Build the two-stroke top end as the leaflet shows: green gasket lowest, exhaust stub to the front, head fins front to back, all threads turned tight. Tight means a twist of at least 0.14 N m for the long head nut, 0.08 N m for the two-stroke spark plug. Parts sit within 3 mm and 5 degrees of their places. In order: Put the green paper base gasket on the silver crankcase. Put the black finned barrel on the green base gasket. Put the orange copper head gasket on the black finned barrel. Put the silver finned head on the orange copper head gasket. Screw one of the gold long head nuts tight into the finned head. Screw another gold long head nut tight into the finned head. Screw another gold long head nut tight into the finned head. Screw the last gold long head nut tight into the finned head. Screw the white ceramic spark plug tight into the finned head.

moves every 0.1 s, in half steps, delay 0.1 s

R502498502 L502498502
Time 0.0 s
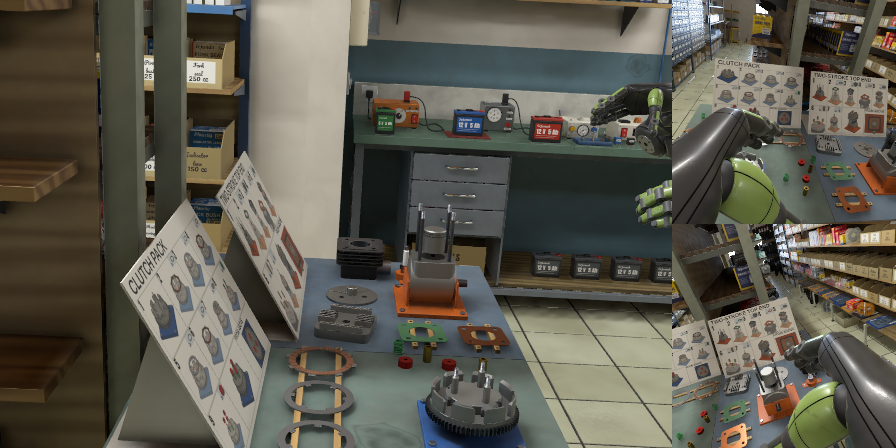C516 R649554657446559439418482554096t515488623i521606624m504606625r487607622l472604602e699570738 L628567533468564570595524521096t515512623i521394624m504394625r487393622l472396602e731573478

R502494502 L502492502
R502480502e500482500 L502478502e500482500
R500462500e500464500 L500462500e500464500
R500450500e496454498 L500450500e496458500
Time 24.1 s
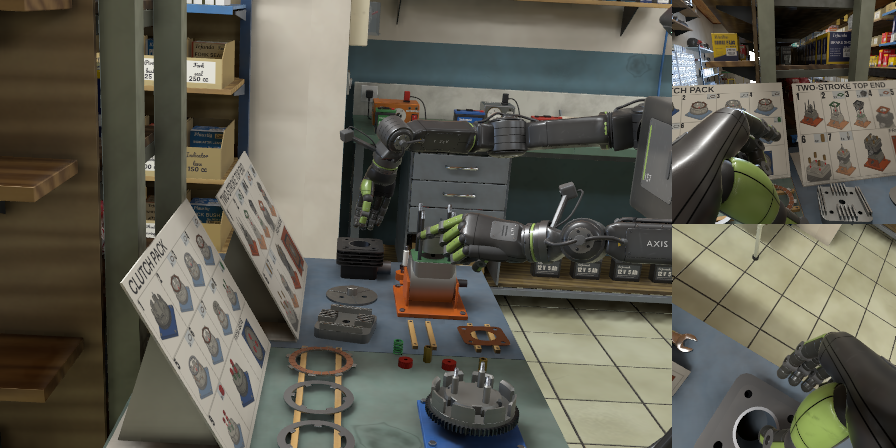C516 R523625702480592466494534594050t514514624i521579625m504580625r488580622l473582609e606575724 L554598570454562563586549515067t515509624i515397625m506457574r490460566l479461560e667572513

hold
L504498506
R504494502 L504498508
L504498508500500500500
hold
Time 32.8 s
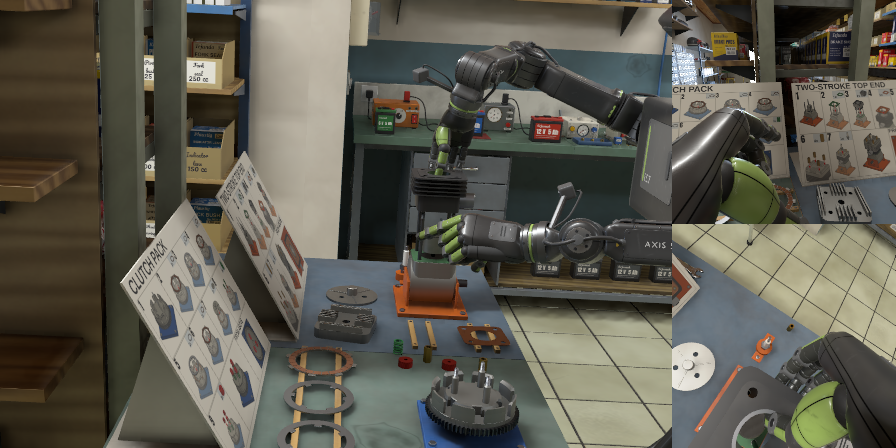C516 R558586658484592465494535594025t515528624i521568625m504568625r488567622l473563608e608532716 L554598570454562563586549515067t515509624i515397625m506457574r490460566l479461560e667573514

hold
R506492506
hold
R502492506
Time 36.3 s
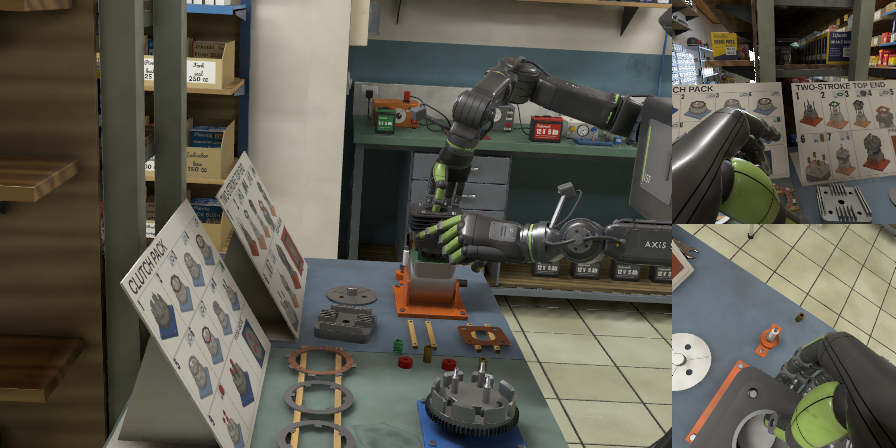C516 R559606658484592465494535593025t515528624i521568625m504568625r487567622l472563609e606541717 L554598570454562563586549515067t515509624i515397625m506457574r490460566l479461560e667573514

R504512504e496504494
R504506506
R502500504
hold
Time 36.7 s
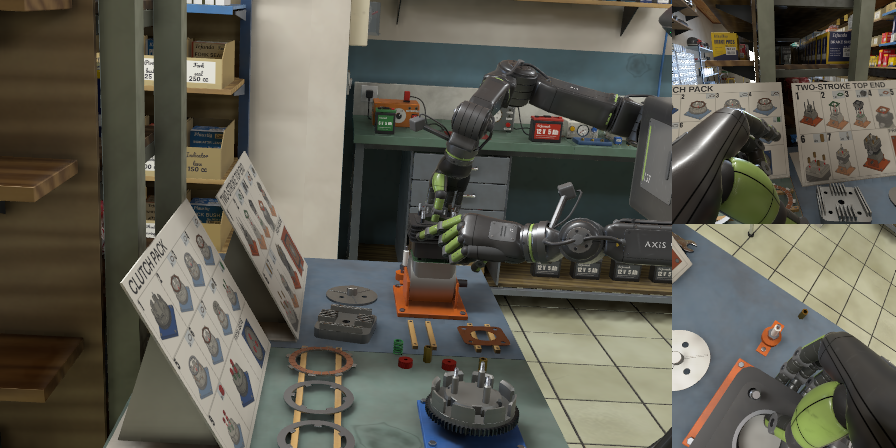C516 R559610658484592464494535593025t515528624i521568625m504568625r487567622l472563609e605543717 L554598570454562563586549515067t515509624i515397625m506457574r490460566l479461560e667573514

R504492504
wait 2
R502500504500500500500t501521493i500488497m500491497r500497499
Rt500501500i500499500m500499500r500499500
Rt500498500i500502500m500502500r500502500l500502500
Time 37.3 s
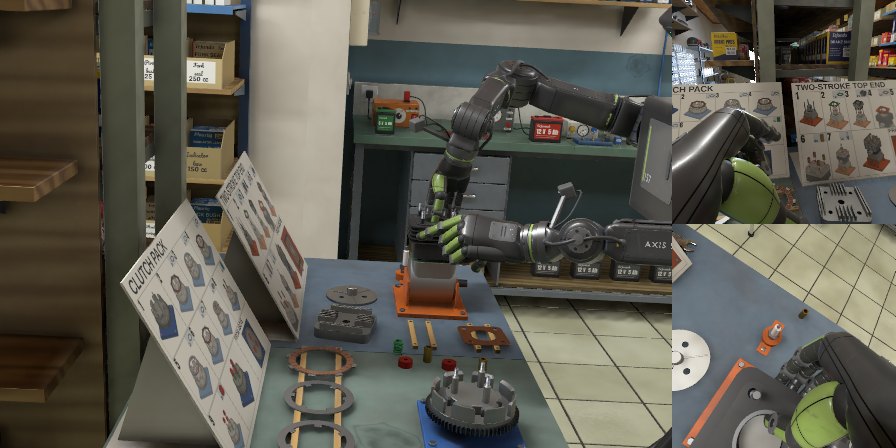C516 R559611659483592465494535594025t515528624i521568625m504568625r487567622l472563609e605543716 L554598570454562563586549515067t515509624i515397625m506457574r490460566l479461560e666573514

R502498502t500497500i500504500m500504500r500504500l500505500
Rt500490500i500510500m500511500r500507500l500513501
R504500502500500500500t500488500i500510500r500509500l500513500
Rt500493500i500504500m500504500l500510500
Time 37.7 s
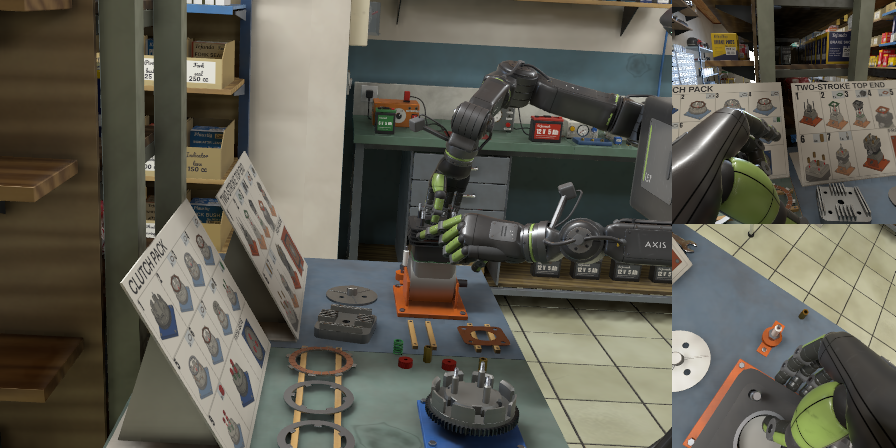C516 R558610659483592465494535594036t515522624i521573626m504574626r487572622l472569609e605543716 L554598570454562563586549515067t515509624i515397625m506457574r490460566l479461560e666573514

Rt500499500
hold
Rl500501500
hold
R502496502
hold
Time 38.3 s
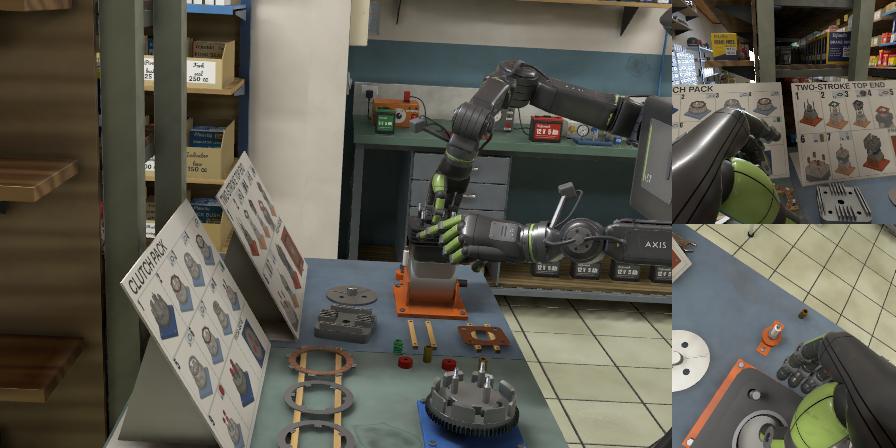C516 R559611659483592465494535594047t515516624i521578626m504578626r487578622l472580609e605543716 L554598570454562563586549515067t515509624i515397625m506457574r490460566l479461560e666573514

hold
R502488502
R502472502
R504458502
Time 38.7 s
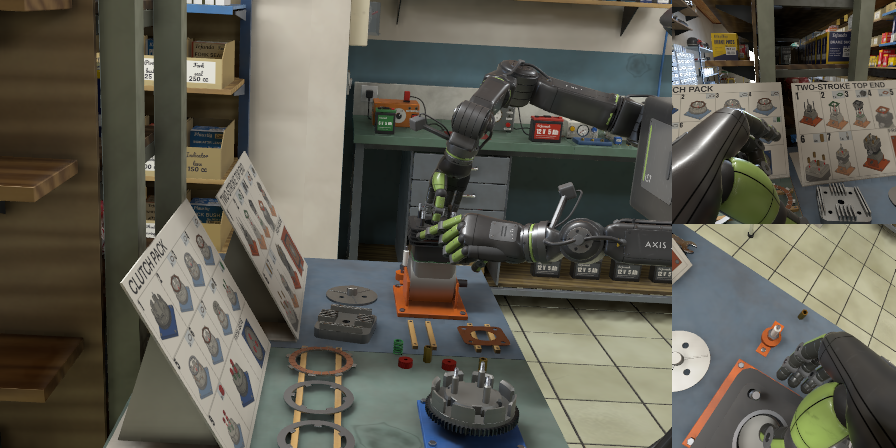C516 R558609659483592465494535594047t515516624i521578626m504578626r487578622l472580609e605543716 L554598570454562563586549515067t515509624i515397625m506457574r490460566l479461560e666573514

R504452502
R502446502
R502442502
R502442502
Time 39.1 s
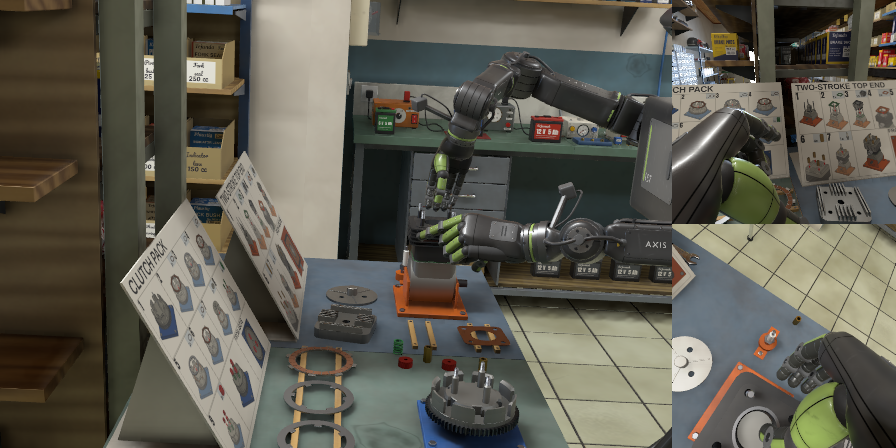C516 R559599659483592465494535594047t515516624i521578626m504578626r487578622l472580609e606538717 L554598570454562563586549515067t515509624i515397625m506457574r490460566l479461560e666573514

R502448502
R504462502
hold
hold
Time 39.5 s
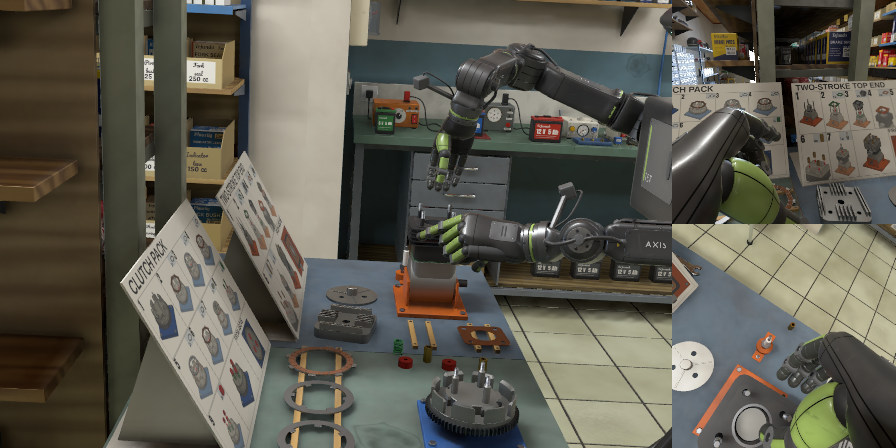C516 R559589658483592465494535594047t515516624i521578626m504578626r487578622l472580609e608534716 L554598570454562563586549515067t515509624i515397625m506457574r490460566l479461560e666573514

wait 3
R502498502
hold
R500500504
hold
R502498504
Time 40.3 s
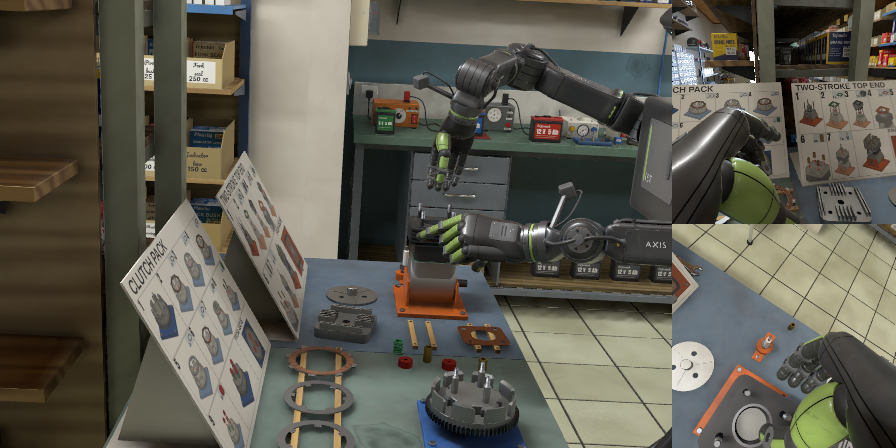C516 R558590659483592465494535594047t515516624i521578626m504578626r487578622l472580609e608534716 L554598570454562563586549515067t515509624i515397625m506457574r490460566l479461560e666573514

hold
Lt500501500i501499500m500500505
Li504498500m499495523
Lt500502500i507498500m499472544
Lt500502499i507498500m500448542
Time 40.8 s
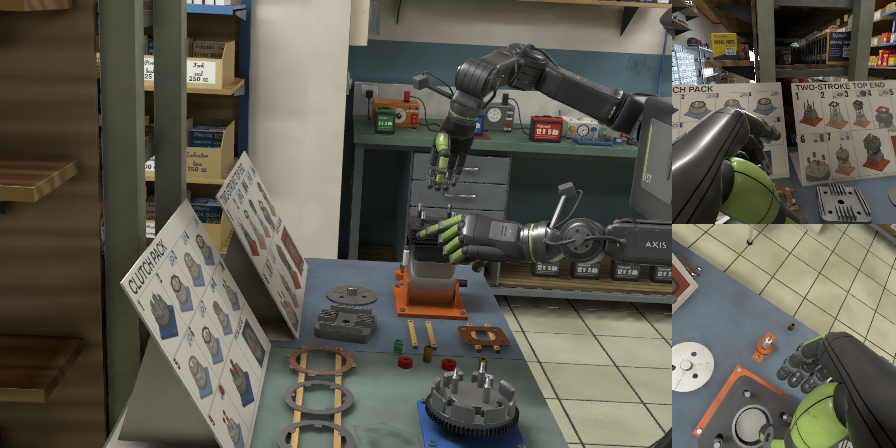C516 R558590659483592465494535594047t515516624i521578626m504578626r487578622l472580609e608534716 L554598570454562563586549515068t515510624i516397625m506457578r490460566l479461560e666573514

Lm501446524
Lt500501500m501468505
Lm501485500
hold
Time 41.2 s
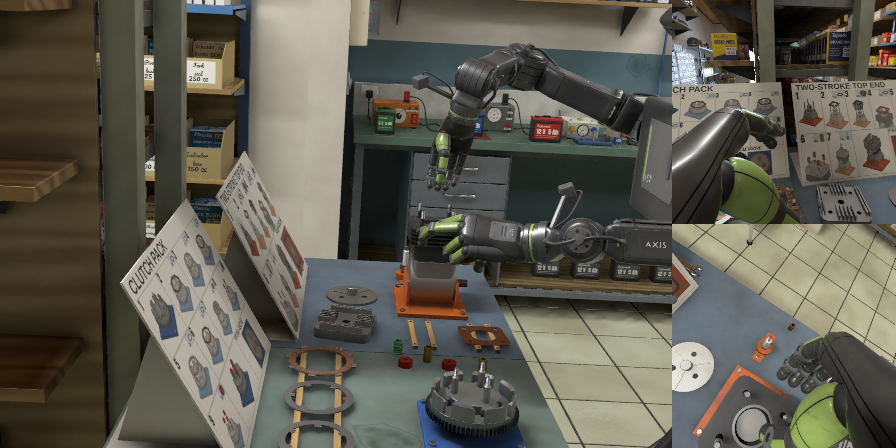C516 R558590659483592465494535594047t515516624i521578626m504578626r487578622l472580609e608534716 L554598570454562563586549515096t515512623i524395625m506399626r490460566l479461560e666573514

R502498504500498502500 L506500506498500498500t500498501i500501500m500501500
R502500514504492506500 L514512520492500494500t500493502i500503501m500505500r500500499l500500499
R502502530508484510500 L522528534484498488500t500498501i500501501m500502500r499500500l501500500
R502502544510478514500 L530542548476496482500
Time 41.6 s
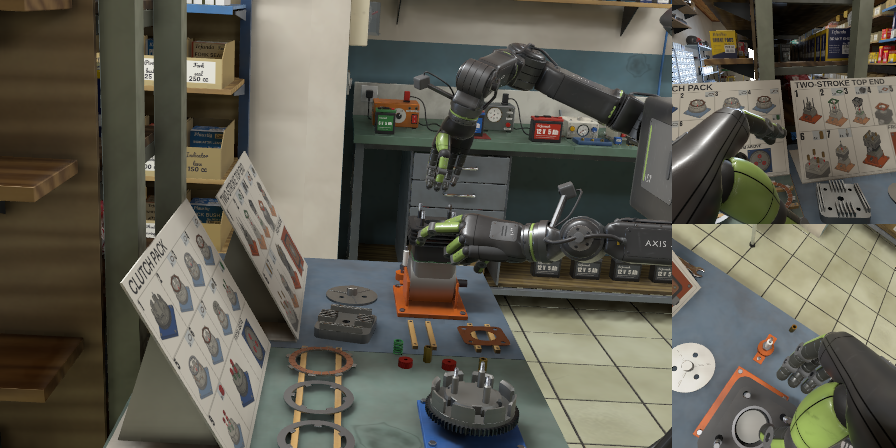C516 R558590660482592466491533594047t515516624i521578626m504578626r487578622l472580609e608533717 L555599572455565561587547514096t515509624i523399626m506397625r490460566l479461559e667574514

R502504552512474518500 L536548556472496478500r500500501
R502504554512472520500 L536550558470496478500
R502504552512470520500 L536552558470496476500
R502506552514470518500 L536552556470496476500
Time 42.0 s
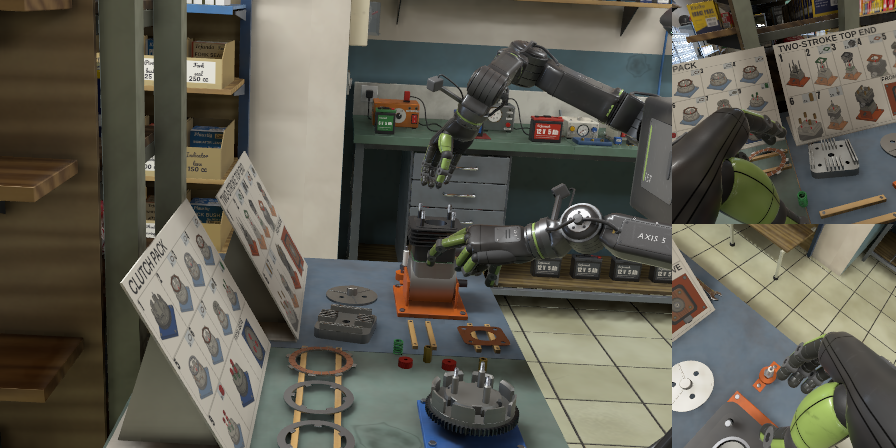C516 R558591670477592469470523593047t515516624i521578626m504578626r487578622l472580609e612532728 L562610582464581546593536509096t515509624i524398625m506397626r490460566l479461560e664581516

R500506552514472518500 L536554556468496476500
R500504552514472518500 L536554556468496476500
R502504552514472520500 L536554558470496474500
R502506554512472520500e538506560 L534554558470496474500
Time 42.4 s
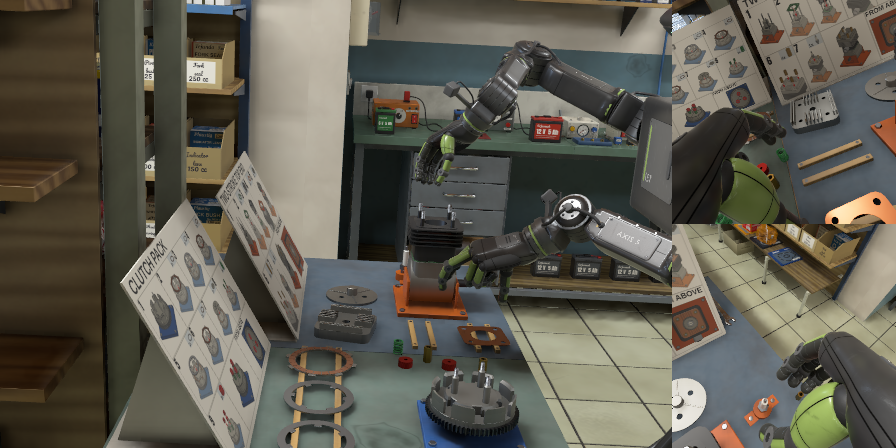C516 R558593681471592473448509585047t515516624i521578626m504578626r487578622l472580609e617533740 L570623593479594525598521505096t515509624i524398625m506397626r490460566l479461560e654593523

R502506554510470520500 L534554556470496476500
R502506556508470520500 L530544548476496480500
R504506556506472522500 L522532536482496484500
R504506556502472522500 L514518518488498490500
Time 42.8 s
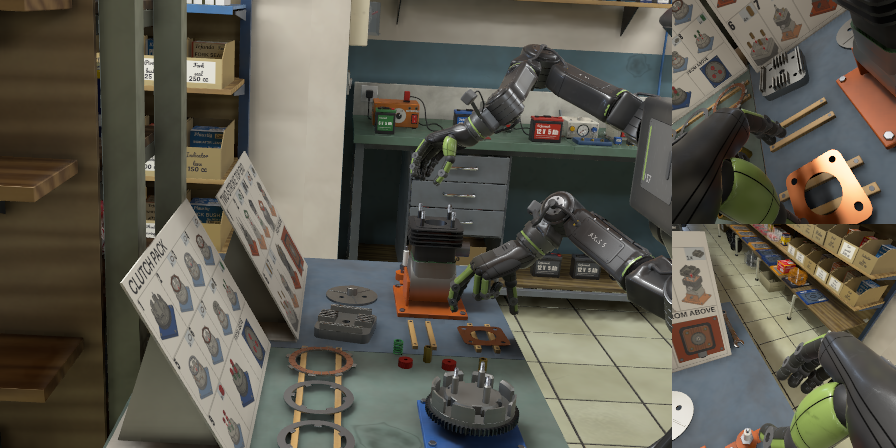C516 R557594692464589473430493571047t515516624i521578626m504578626r487578622l472580609e627536753 L577635604495600505600505506096t515509624i524398625m506397626r490460566l479461560e641604536

R502506554500470522500
R502508554498470524500
R502508552496472524500
R502508552496472522500
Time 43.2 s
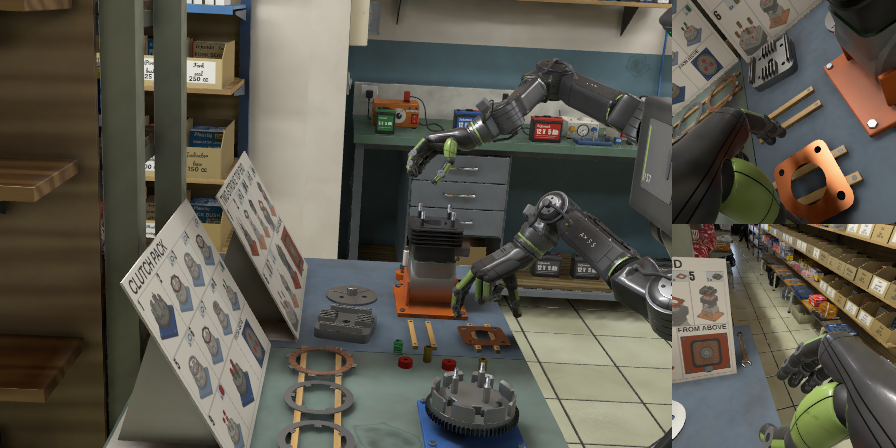C516 R557596703456582464419480555047t515516624i521578626m504578626r487578622l472580609e642546768 L579637606499600500600501506096t515509624i524398625m506397626r490460566l479461560e638606540

R500506554496472522500
R500508554496470524500e574550532
R500506552496472522500e564548524
R502506542496476518500e548542514 Le498494498
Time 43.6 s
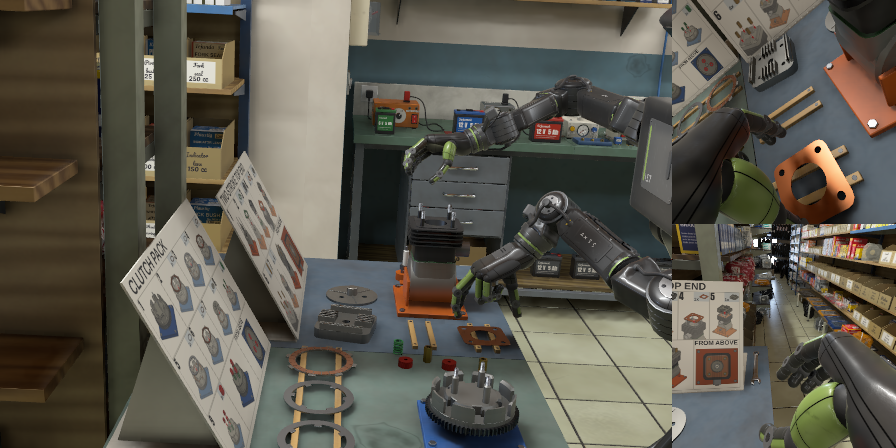C516 R557597714452573452413467537047t515516624i521578626m504578626r487578622l472580609e659556777 L579637606499600500600501506096t515509624i524398625m506397626r490460566l479461560e638605540

R502502532496482514500e534536508 Le496492498
R502502528496484512500e524530504 L500498498e498496498
R502502528498486512500e520526502 Le500502500
R502502528498486514500e514518500
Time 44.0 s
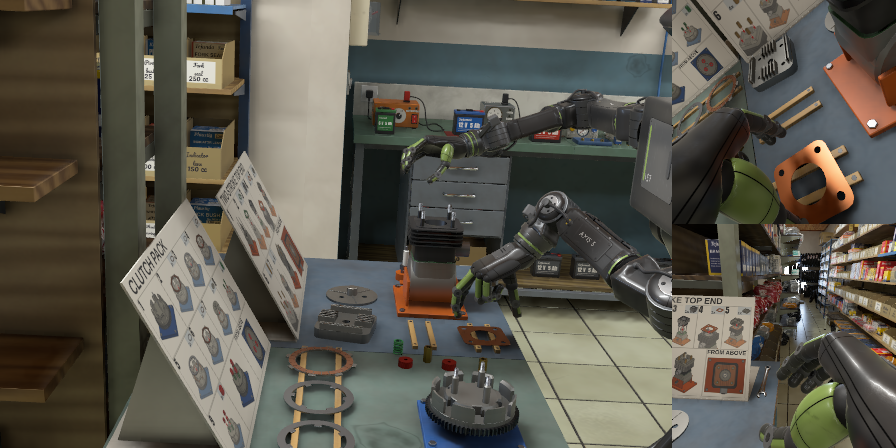C516 R557599722452567443413458524047t515516624i521578626m504578626r487578622l472580609e667564779 L579637606499600500600501506096t515509624i524398625m506397626r490460566l479461560e638605539

R502502526498486512500
R502500514
hold
hold
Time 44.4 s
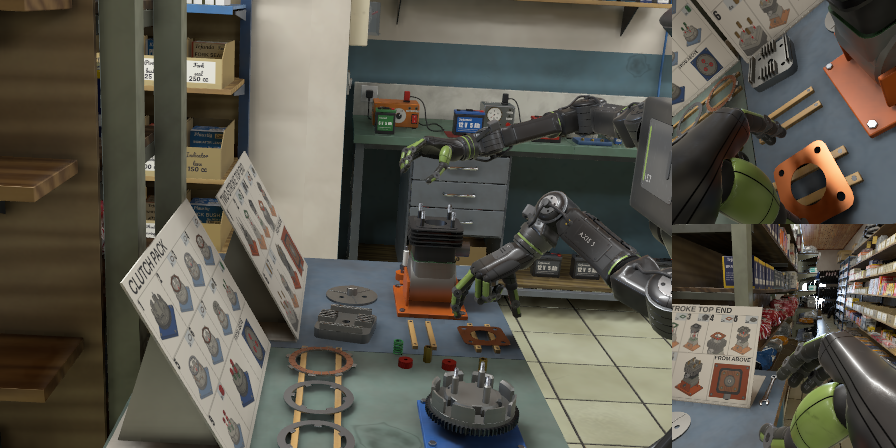C516 R557599727453563438414452517047t515516624i521578626m504578626r487578622l472580609e670567779 L579637606499600500600501506096t515509624i524398625m506397626r490460566l479461560e638605539

hold
R502498498
R502498498
R502498496 L502498494
R502496494
